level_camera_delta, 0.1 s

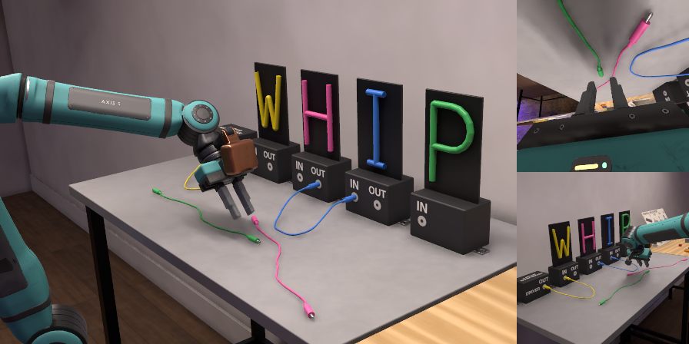R -67 520 1361, 41 77 -49, 78 0 63, 26. Camera 579, -2 30 95, 100 6 0

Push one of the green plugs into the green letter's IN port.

R500501498500500500500
